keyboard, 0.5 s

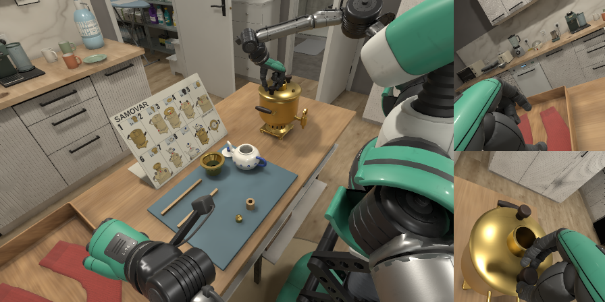R 141 456 899, -1 100 0, 91 1 42, 23, tips 15 30 124, 24 65 125, 6 71 125, -10 43 56, -22 42 51. L -218 420 241, -34 86 37, 83 46 -31, 32, tips 16 -14 124, 15 -79 126, 6 -44 74, -10 -40 66, -21 -39 60. Base. Camera 699, -4 65 76, 100 6 0

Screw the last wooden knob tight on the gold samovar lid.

R> d2 r1 s4 q58 z3 thumb 0 -2 0 index 0 2 0 middle 0 -2 0
